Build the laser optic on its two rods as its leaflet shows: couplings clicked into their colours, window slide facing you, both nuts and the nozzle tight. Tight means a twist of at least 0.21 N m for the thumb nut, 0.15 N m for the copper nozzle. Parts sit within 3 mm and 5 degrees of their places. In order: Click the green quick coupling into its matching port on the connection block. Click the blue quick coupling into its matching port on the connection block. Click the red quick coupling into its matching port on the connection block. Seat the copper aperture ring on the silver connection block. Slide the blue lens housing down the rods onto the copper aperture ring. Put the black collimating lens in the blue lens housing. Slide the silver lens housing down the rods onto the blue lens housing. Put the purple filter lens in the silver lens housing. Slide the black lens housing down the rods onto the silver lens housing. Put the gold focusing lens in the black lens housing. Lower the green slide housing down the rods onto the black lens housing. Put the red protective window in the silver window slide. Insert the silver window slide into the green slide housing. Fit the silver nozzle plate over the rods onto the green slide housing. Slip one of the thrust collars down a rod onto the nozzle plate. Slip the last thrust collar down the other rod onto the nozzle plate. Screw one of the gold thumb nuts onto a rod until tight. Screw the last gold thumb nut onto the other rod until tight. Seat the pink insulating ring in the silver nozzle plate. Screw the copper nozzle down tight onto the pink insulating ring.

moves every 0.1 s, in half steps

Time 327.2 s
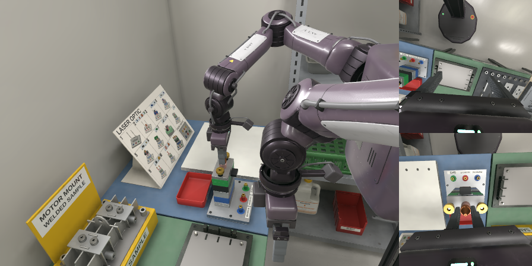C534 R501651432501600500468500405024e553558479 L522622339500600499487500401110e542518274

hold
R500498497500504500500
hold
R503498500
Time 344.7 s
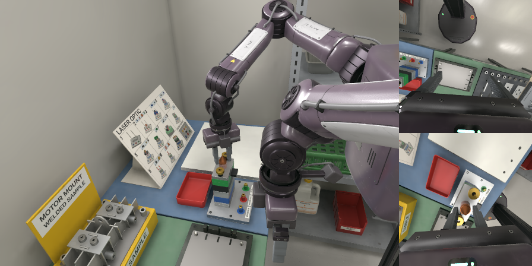C534 R501651432500600500594500534033e552551476 L522622339500600500487500401110e542518274

R503498500500394500500
R501498499500394500500e499500499
R501498499499394501500
R503500500500394500500e499506501
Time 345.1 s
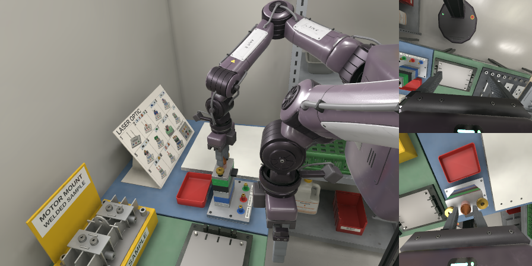C534 R501651432500600500541500591033e553551476 L522622339501600499487500401110e542518274

R501498499500394500500
R501498499500394500500
R501498499500394500500e496498496
R503498500500394500500e497506500
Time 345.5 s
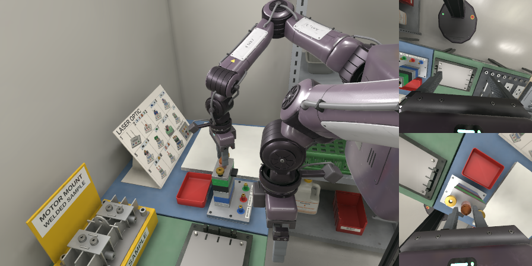C534 R501651432500600500462500593033e552550476 L522622339500600499487500401110e542518274

R503500500500394500500
R501498499500394500500e496502499
R503498497500394500500
R503500500500394500500
